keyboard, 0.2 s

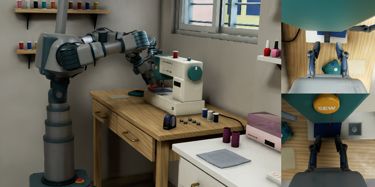R 61 429 2364, 48 85 22, 42 -1 -91, 40. L 104 400 2477, 17 90 -40, -91 -1 -41, 46. Camera 556, 0 20 98, 100 -2 0

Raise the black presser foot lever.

L> d6 f21 s8
